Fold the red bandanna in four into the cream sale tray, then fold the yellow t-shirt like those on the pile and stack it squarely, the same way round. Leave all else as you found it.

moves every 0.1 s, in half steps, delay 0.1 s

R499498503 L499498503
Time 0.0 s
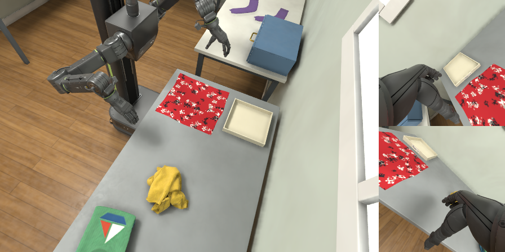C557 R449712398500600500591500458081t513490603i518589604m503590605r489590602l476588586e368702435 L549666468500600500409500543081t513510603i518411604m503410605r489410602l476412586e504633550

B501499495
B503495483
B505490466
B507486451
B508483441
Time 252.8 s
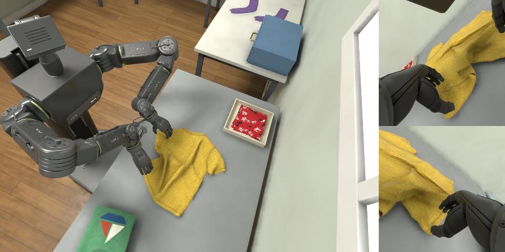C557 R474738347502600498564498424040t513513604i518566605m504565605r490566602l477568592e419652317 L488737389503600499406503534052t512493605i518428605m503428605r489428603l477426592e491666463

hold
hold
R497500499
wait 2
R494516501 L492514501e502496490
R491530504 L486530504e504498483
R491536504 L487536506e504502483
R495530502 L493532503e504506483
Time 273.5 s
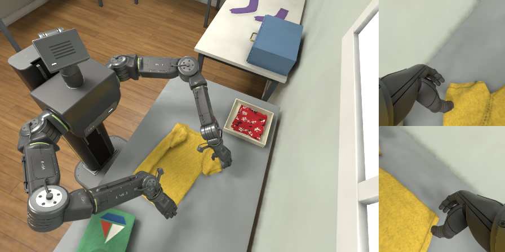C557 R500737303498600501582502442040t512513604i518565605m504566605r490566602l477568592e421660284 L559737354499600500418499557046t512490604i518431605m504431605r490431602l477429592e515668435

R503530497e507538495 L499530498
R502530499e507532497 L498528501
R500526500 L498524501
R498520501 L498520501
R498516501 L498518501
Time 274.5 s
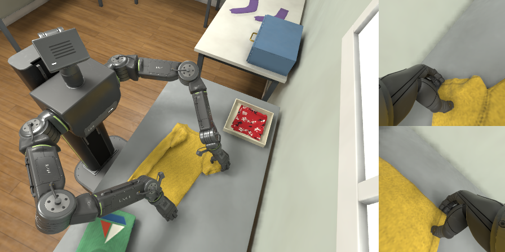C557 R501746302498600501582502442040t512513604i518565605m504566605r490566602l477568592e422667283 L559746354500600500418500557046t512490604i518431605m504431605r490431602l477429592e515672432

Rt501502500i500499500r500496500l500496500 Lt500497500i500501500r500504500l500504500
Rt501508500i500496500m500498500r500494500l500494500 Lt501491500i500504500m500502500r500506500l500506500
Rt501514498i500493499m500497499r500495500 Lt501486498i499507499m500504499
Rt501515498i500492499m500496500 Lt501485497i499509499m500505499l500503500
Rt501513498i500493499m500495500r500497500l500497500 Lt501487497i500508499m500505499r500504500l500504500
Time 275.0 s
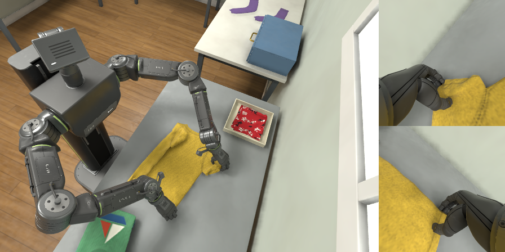C557 R501746302498600501582502442028t513521603i518560605m504564604r490561602l476562592e422667283 L559746354499600500418500557033t513481604i517436605m504434605r490436602l477435592e515672432

Rt501507499r500496500l500496500 L498500501t500494499m500504500r500505500l500505500
Ri500496500m500496500r500495500l500495500 Li500503500m500503501r500505500l500505500
Rt500501500m500496500r500495500l500495500 Lt499501501m500503500r500504500l500504500
Rt499499501 Lt500500501i500502500m500503500r500503500l500503500
Rt499498501r500497500l501497500 Lt500501501r500503500l500503500
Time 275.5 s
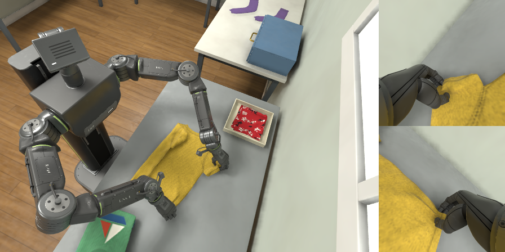C557 R501746302498600501582502442014t514530602i518554604m504559605r490556602l476557592e422667283 L559746354499600500418500557020t513473602i517442604m504439605r490442602l477440592e515672432

Rt500501500i500498500m500498500r500498500l501498500 Lt500495499i500504500m500503500r500503500
Rt500501500i500499500r500498500l500498500 Lt500494499i500504500m500503500l500502500
Rt500505499i500497500m500497500r500498500l500498500 Lt500492498i500505499m500504500r500502500l500502500
Rt500507498i500496499m500497499 Lt501493498i500505499m500504500r500502500l500503500
Rt500508498i500495499m500497499r500498500l500498500 Lt501494498i500505499r500503500l500503500
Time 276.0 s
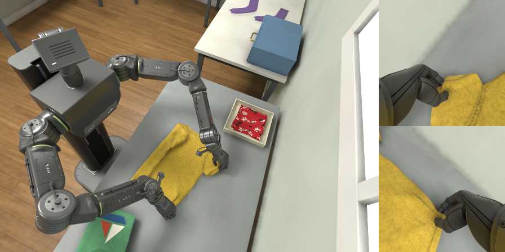C557 R501746302498600501582502442010t513531602i518552604m504555605r490552602l477553592e422667283 L559746354499600500418500557009t513467602i517447604m504444604r490446602l477444592e515672432

Rt500507498i500495499m500497499r500498500l500498500 Lm500503500r500503500l500503500
Lt500496499i500504499r500503500l500503500
Rt501506498i499495499m500497500r500498500l500498500 Lm500502499
Lt500496499m500502499r500502500
Rm500497500r500498500 Lt500496499i500504499l500501500
Rt501507497i500494498l500499500
Rm500497499l500499500 Lt500495499m500502500r500501500l500501500
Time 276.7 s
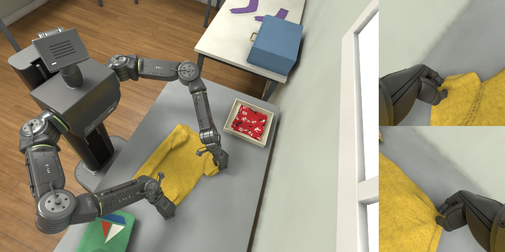C557 R501746302498600501582502442004t513534602i517550605m504551605r490548602l477550592e422667283 L559746354499600500418499557002t514464601i518450604m504448604r490451602l477449592e515672432

Rr500499500 Li499505499l500501500
Rl500499500 Lr500501500
Lt500494498m500502500r500502500l500502500
Li500506499m500503500
hold
Lt501493497m500503499r500501500l500501500
Lt501492497i500507498m500503499r500502500l500502500
hold
hold
Lm500503499
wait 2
R495494502499500498500 L490490507499500498500
R490488507496500495500 L481480513498500496500
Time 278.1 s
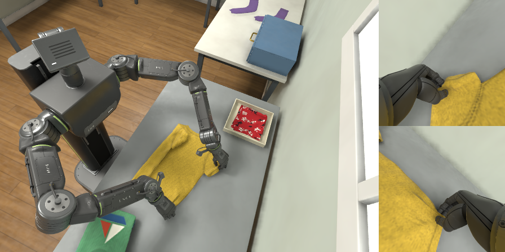C557 R501746302499600501582502442004t514534602i517550604m504551604r490547602l476548592e422667283 L559746354500600500418500557001t514465602i518451605m504451605r490455602l477453592e515672432

R486484508495500493500 L477472517498500495500t501491497
R485480511495500493500 L475468518496500495500
R485480511495500493500 L473468518496500495500
R484482509495500493500 L475468518496500495500i499508497m500503499r500501500l500501500
R486482508497500493500 L473468518496500495500
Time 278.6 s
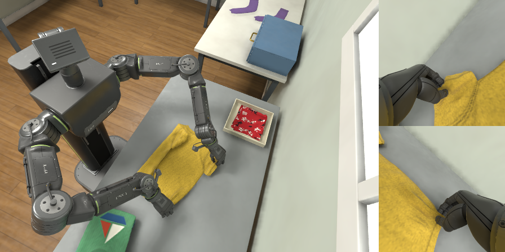C557 R499744303502600498582497442003t514534602i517550604m504551604r490547602l476548592e420666282 L555741356503600498418503557001t514464603i518451605m504451605r490455602l477453592e515669438

R486482508498500495500 L474470516498500495500
R490486507498500496500 L481476511t501491496
L488488507499500498500
hold
hold
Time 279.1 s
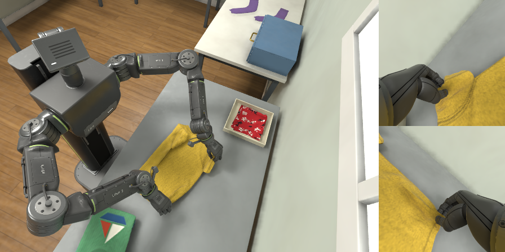C557 R497741304506600496581493442003t514534602i517550604m504551604r490547602l476548592e418665281 L551736359506600496418507557000t514464603i517451605m503451605r490456602l477454592e514666444

L498498501
hold
R495496502497498497500 L492490506498500496500
R491494504495498493500 L481478513495500493500
R487490506493496490500 L472466521493500490500
R484488509493496488500 L466462526493500488500e492486541
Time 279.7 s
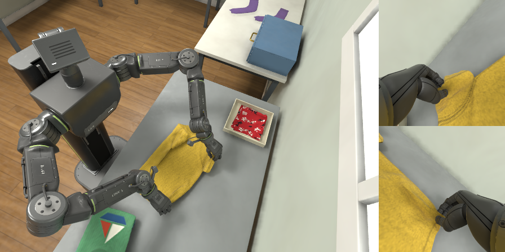C557 R497740305506600495582492443003t514534602i517550604m504551604r490547602l476548592e418665281 L551735360507600496418508557000t514464602i517451605m503451605r490456602l477454592e514666446

R483488510493496488500e489496496 L460464529491500489500
R484488509492496486500 L460470529491500489500
R484490509492496486500 L459474531490500487500
R483492510489496485500 L457478532491500484500
R481494513488496483500t500507498 L454482534491500484500
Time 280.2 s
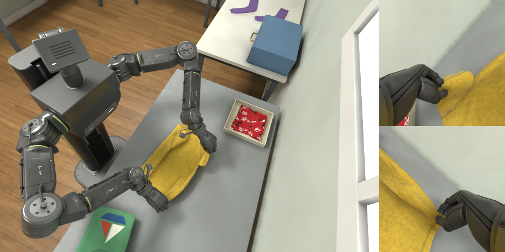C557 R494738306516598490582481446003t514534602i517550605m504551604r490547602l476548592e415665280 L543728365516598489420519556000t514464602i517451605m503451605r490456602l477454592e512664456

R480494513490496483500 L450486535488500483500
R480496513490496483500 L449488533488500483500
R481498513490496483500t500508497i500493498 L449492533488502483500e487518541
R481500513490496483500m500497499r500499500l500499500 L451500533488502483500e488518538
R483502510490496483500 L451506533488502483500
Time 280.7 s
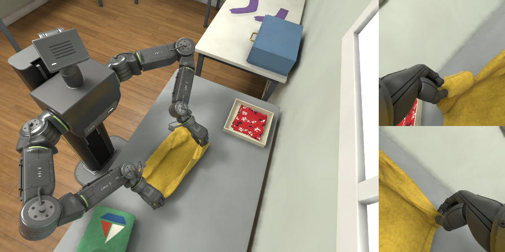C557 R491737308528594483581467451003t514535602i518550605m504551604r490547602l476548592e413668278 L534725372527594481423533554000t514464602i517450605m503451605r490456602l477454592e510668466

R483506510489494481500 L451512533488502483500
R483506510489494481500 L451516533488502483500
R483508512489494481500e490542493 L450518531488502483500
R485508511490496483500e481562491 L452522530488502483500e492528517
R487510521495494483500e460602489 L453526527489502485500e490546526
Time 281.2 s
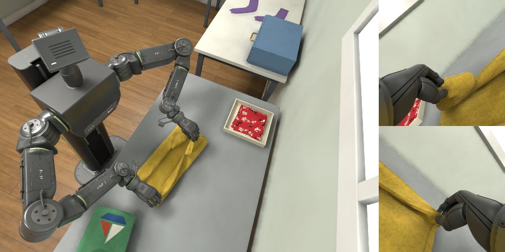C557 R488738310541588477577453457003t514535602i518550605m503550604r490546602l476548592e412673277 L525727379538588473428547552000t514464602i517450605m503451605r490456602l477454592e507674473

R488510518495494483500e428648490 L457530526489502485500e483556525
R485510506490496483500e414650499 L459534525489502485500e483566527
R482510495487498481500e426616506 L460538524489502485500e482562523
R484508494489500485500e452568506 L467534519491502489500e483548516
L480522513
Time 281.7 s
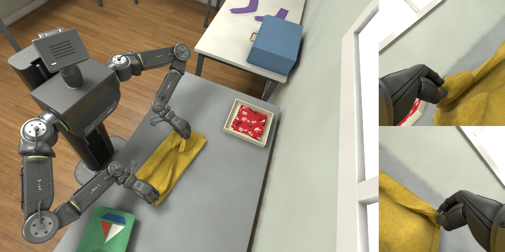C557 R486740313551582474573442462003t514535602i518550605m503550604r490546602l476547592e400698276 L517734384547581465435558549000t514464602i517450605m503451605r490456602l477454592e504685478

hold
R498502501
L498498501499500498500
hold
hold
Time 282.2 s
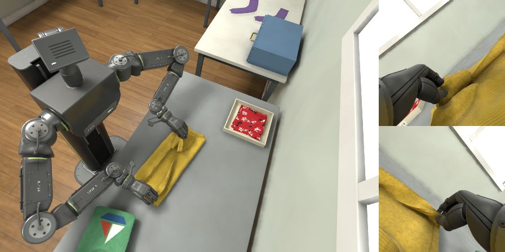C557 R485741313554579472570439464002t514535602i518550605m503550604r490546602l476547592e397702277 L514736385549579463437561547000t514464602i517450605m503451605r490456602l477454592e503689479

hold
hold
R499498498 L499500498 B499501500
R502498495499498498500 L500500496 B497502499
R505498491 L503500492 B496503499
R506498489 L506498489 B494504498
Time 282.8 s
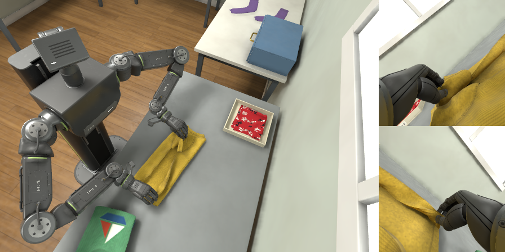C557 R485741313555579472570438464002t514535602i518550605m503550604r490546602l476547592e397702277 L514736386549579463437562548000t514463602i517450605m503451605r490456602l477454592e503689479

R510498483 L508498483 B492506498
R513498479 L509498481500498500500 B491507497
R516498476500498500500 L510498478 B490508497
R517498473 L513500475 B489509497
R518498470 L514498472 B488509497
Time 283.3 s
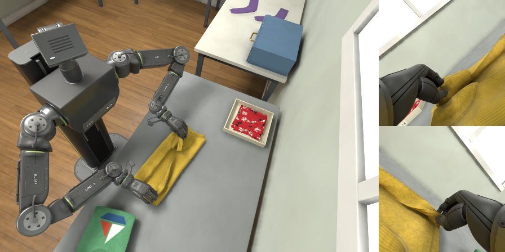C557 R485741313555579472570438464002t514535602i518550605m503550604r490546602l476547592e393701282 L514736386549579463437562548000t514463602i517450605m503451605r490456602l477454592e504689480

R518498472500498500500 L514498472500498500500 B488509496
R519500470 L514498472 B488509496
R519500470500498500500 L514498472 B488509496
R519498470e503486497 L514498472499498498500e514498468 B489509497
R518498470500498500500 L513498475e512498468 B489509497
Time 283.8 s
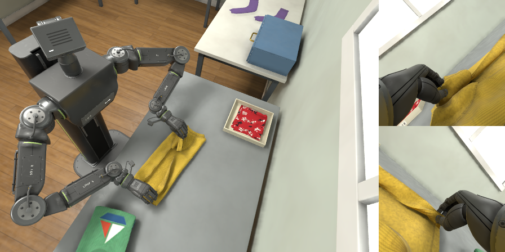C557 R485741314555579472570438464002t514535602i518550605m503550604r490546602l476547592e387699289 L514736386549579463437561548000t514464602i517450605m503451605r490456602l477454592e504690480

R518498472 L513498475e511498471 B490508497
R516498476500498500500 L510498478500498500500e509500476 B491507497
R513498479 L509498481e507498477 B492506498
R510498483 L508500483500498500500 B494505498
R505498487 L505498487 B496503498
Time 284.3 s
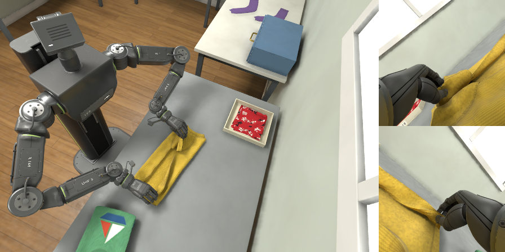C557 R485741313555579472570439464002t514535602i518550605m503550604r490546602l476547592e384697295 L514736386549579463437562548000t514463602i517450605m503451605r490456602l477454592e505690480

R505500491 B497502499
R502500495
hold
hold
hold
R493498503499504498500 L496500502
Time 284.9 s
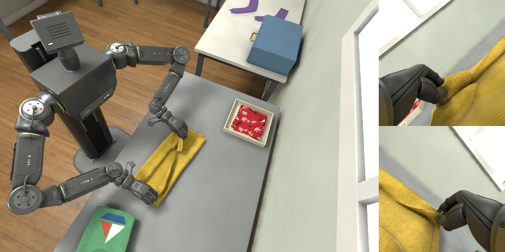C557 R485741313555579472570439464002t514535602i518550605m503550604r490546602l476547592e383697297 L514736386549579463437562548000t514463602i517450605m503451605r490456602l477454592e505690479

R489498505498508496500 L493502505499498498500
R486498508498510496500 L492504506497498497500
R486500508498512496500 L492504506497498497500e496518500
R484500509498512496500 L492504506497498497500e494522507
R484500509498512496500t500507498 L492504506e493522505
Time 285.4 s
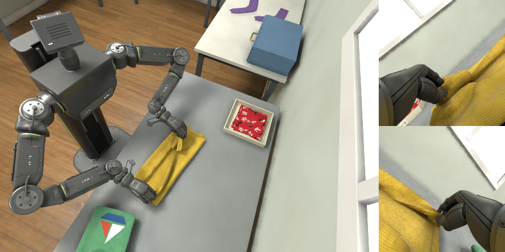C557 R483741314554578468567437460002t514535602i518550605m503550605r490546602l476547592e383698297 L513737386551578462438563546000t514463602i517450605m503451605r490456602l477454592e505691479

R486502508t500502500i499496499m500499500r500503500l500503500 L490506507t500497499i500505498m500501499r500497500l499498500e492524506
R486506508t499496501i500500499m500501500r500506500l500506500 L488508507499500498500t499504501i500501499m500499500r500494500l499495500e492522508
R488508507t499485502i500509500m500509500r500511500l500509500 L489508509t499514502i500493500m500492500r500491500l500491500e491522509
R490508507t499481501i500513500m500512500r500514500l500513500 L491508509t499518502i500489500m500488500r500488500l500489500e491520510
Rt500484501 Lt500516501i500489500r500489500
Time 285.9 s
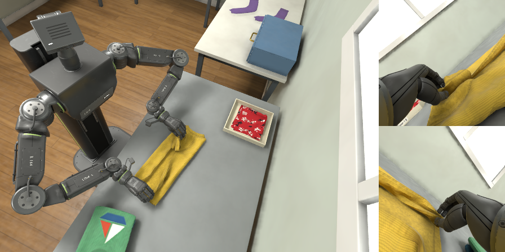C557 R481742315554577465564436458015t513527604i518554605m503555605r490554602l476555592e383700298 L511738387552577462438564545011t513471604i517448605m503447605r490449602l477448592e503696481

R495502504t500492500i500505500l501508500 Lt500508500i500494500m500495500l500492500
R495500504503500507500t500498500 L495498502502500505500t500502500i500498500
R492498508508500514500 L491496504507500512500
R491496509513500520500 L487494506512500517500
R490494511514500522500 L484494509514500518500
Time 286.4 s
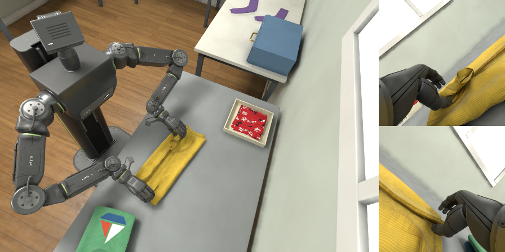C557 R480742316550580467567440456034t513516604i518562605m503563605r490562602l477564592e383700297 L510739388549580464436561547030t513482604i517439605m503440605r490440602l477438592e503697482

R490494511515500524500 L484494509514500518500
R490496511515500524500 L483494510513500519500
R487494510515500524500 L483494510513500519500
R488494512514500522500e507474495 L483494510513500519500
R486496513514500522500 L481494511513500519500
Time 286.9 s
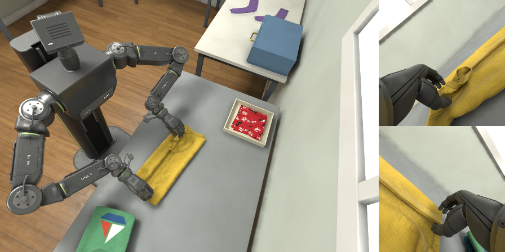C557 R477742318536590476575457450034t513516604i518562605m503563605r490562602l477564592e384696296 L507738390538588472429547552030t513482604i517439605m503440605r490440602l477438592e503693483

R486496513513500520500 L481496511514500518500
R483496512513500520500 L479496512514500518500
R483496512513500520500 L477496512514500518500
R482496514513500520500 L475496513513500519500
R482494514513498520500 L478492514513500519500
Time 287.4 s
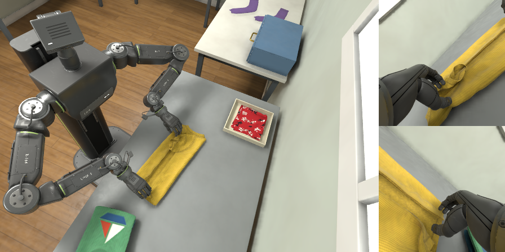C557 R474742321524596485580472447034t513516604i518562605m503563605r490562602l477564592e384692296 L503738392527594480424534556030t513482604i517439605m503440605r490440602l477438592e504690483

R483476512512492521500 L480476513516506521500
R484456507512484521500t500498500i500502500m500501500r500502500l500502500 L484456509519510522500t500503500i500498500m500498500r500497500l500497500e505448507
R480442504510478517500 L491444504518516521500e503444512
R478438499508474514500t500497500i500503500m500503500r500504500l500503500 L497440497514520518500i500498500m500497500r500497500l500497500
R472438491506472513500 L503442488513522514500t500504500i500497500m500496500r500496500l500496500
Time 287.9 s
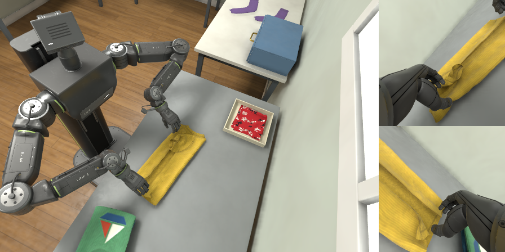C557 R470735323509599495588490453036t512515604i518564605m503563605r490564602l477566592e383686295 L499732395511599491424514563033t512484604i517438605m503438605r490437602l477436592e504683484

R468442481506472513500t500497500i500503500m500503500r500503500l500503500 L510446478513522514500t500503500r500497500l500497500
R462444473505472511500t500497500i500503500m500503500r500503500l500503500e444462496 L517450469512522512500t500505500i500495500m500495500r500495500l500495500
R460450469505472511500 L521456462509522511500l500497500
R470464476503480507500 L516470471506516508500
L508482483
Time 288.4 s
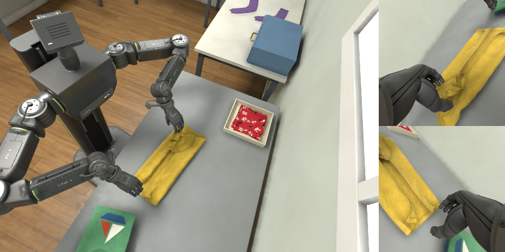C557 R464725319502600499595498469043t512511604i518567605m503568605r489568602l477570592e372678294 L501722390502600499433502574043t512488604i518433605m503432605r490432602l477430592e505675482

hold
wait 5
L499500503
hold
hold
hold
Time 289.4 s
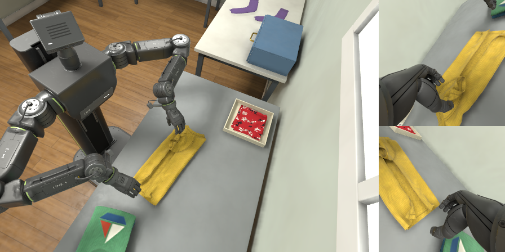C557 R462723318500600500597500474044t512511604i518568605m503568605r489568602l477570592e369677294 L502720388500600500436500577045t512489604i518432605m503432605r490431602l477430592e505674481

L512500484499498498500t500498500i500501500r500503500l500503500
L525502467496496495500t501493500i500503500m500501500r500506500l500506500
L533506455495494493500t500497500i500502500m500502500r500502500l500501500
L531508451493492494500t500495500i500505500m500505500r500505500l500504500
L530510454493492494500t500496500i500505500r500505500l500504500
L526512460492492492500m500507500l500504500
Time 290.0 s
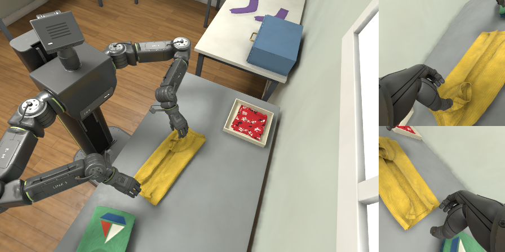C557 R462723318500600500597500474044t512511604i518568605m503568605r489568602l477570592e369677294 L507721382502600498434503575038t513485604i517435605m503434605r490435602l477433592e507675475

L522516466492492492500t500496500i500504500m500504500r500505500l500504500
L518520470492492492500t500496500i500504500m500506500r500505500l500504500e504510470
L515522474492492492500t500496500i500504500r500505500l500504500
L510522478492492492500t500496500i500504500m500504500r500505500l500505500
L505524487492492492500t500496500i500504500m500504500r500505500l500505500
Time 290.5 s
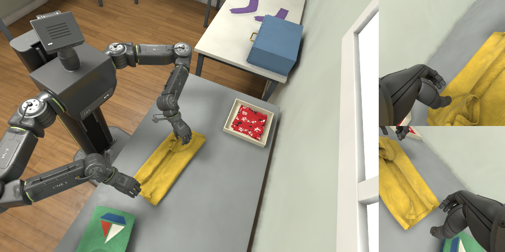C557 R462723318500600500597500474044t512511604i518568605m503568605r489568602l477570592e369677294 L511724375507600493430509571026t513480605i517441605m503441605r490443602l477440592e508678468

L499528494492492492500t500496500i500504500m500504500r500505500l500505500
L497532497491492491500t500496500i500504500m500504500r500503500l500505500
L495538498491490489500t500496500i500504500m500504500r500503500l500504500
L494544501491490489500t500495500i500504500m500504500
L490548502491490489500t500498499i500501500m500500501r500501500
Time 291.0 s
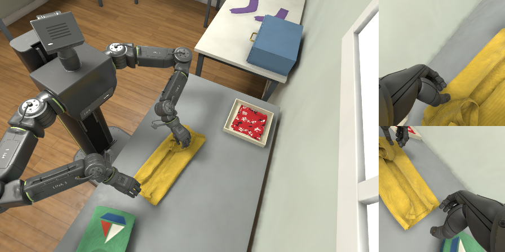C557 R462723318500600500597500474044t512511604i518568605m503568605r489568602l477570592e369677294 L513730372513599489427517566014t513474605i517447605m503447605r490450602l477447592e508682466

L485538506t500493498i500503499m500501500
L480524513t500499500i500501500
L475512518t500494499i500503499m500502499
L473506518t501491497i500505499m500503499e499504507
L473506518t499502501i500500501m500502501e500502509
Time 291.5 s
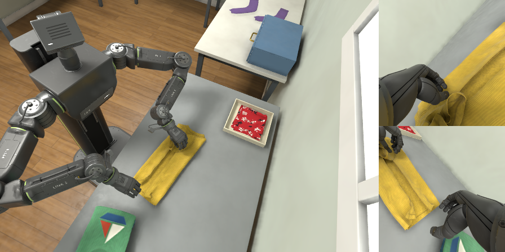C557 R462723317500600500597500474044t512511604i518568605m503568605r489568602l477570592e369677294 L510738373519597485425524561006t513468604i517451605m503449605r490451602l477449592e508688466

L476506519t500501500i500499500m500501500e500500509
L476506519t499506502i500498501
L476506519
L476506519
L474506520
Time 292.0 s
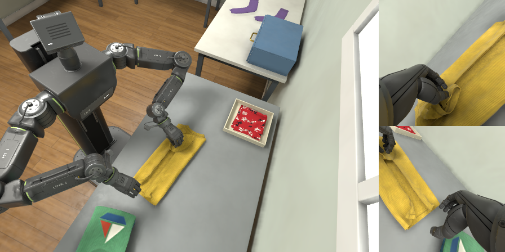C557 R462723318500600500597500474044t512511604i518568605m503568605r489568602l477570592e369677294 L505739377519597485425524561004t513468604i517451605m503452605r490451602l477449592e507689468

L474506520m500500501
L474506520
L476506519
L477506521
L477504521e499500507
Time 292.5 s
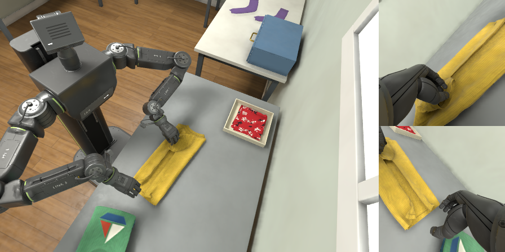C557 R462723318500600500597500474044t512511604i518568605m503568605r489568602l477570592e369677294 L500741381519597485425524561006t512469604i517451606m503451606r490451602l477449592e507691470

L477500521t500501500m500499500e501492506
L481478517500502500500e503470503
L487456510501506502500t500503500i500498500m500498500r500498500l500498500e504454505
L494444501506516504500t500504500i500496500m500496500r500496500l500496500
L499442492510526507500t500502500i500498500m500498500r500497500l500498500
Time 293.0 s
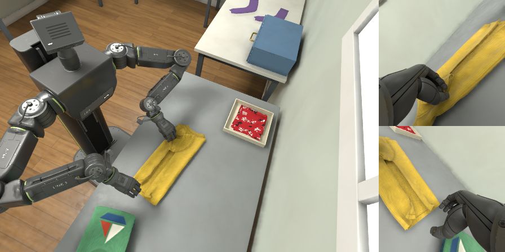C557 R462723318500600500597500474044t512511604i518568605m503568605r489568602l477570592e369677294 L496739384519597484425524562007t512471604i517451605m503450606r490451602l477449592e507687471

L505446481510532509500t500506500i500494500m500494500r500494500l500494500
L509448470510536509500t500502500i500498500m500498500r500498500l500498500
L511452456510538509500t500507500i500493500m500493500r500493500l500493500
L515456445510538509500t500502500i500499500m500499500r500499500l500499500
L518464433511538510500t500507500i500494500m500494500r500494500l500494500
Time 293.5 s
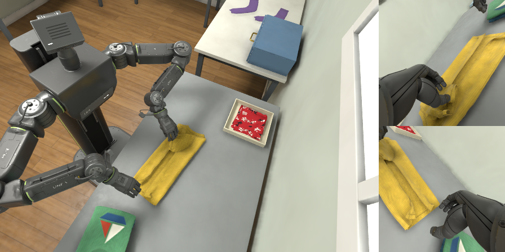C557 R462723318500600500597500474044t512511604i518568605m503568605r489568602l477570592e369677294 L497728380511599489440515578019t512476604i518445605m503445606r490444602l477443592e507678473

L519470428509536509500t500506500i500494500m500494500r500494500l500494500
L515480445505526507500
hold
hold
hold
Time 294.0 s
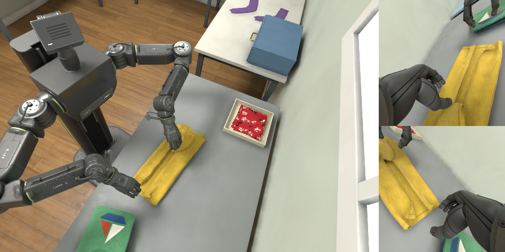C557 R462723317500600500597500474044t512511604i518568605m503568605r489568602l477570592e369677294 L500723368503600494458507590034t512484604i518437606m503437606r490437602l477435592e508672465

hold
hold
R493500505499486498500 L499498478502512499500t501502500i500499500m500499500r500499500l499499500e500488476
R490500511499472498500t500499500i500501500m500501500r500501500 L500498454503522501500i500498500m500498500r500498500l499498500
R487500515499462498500 L500498435503532501500
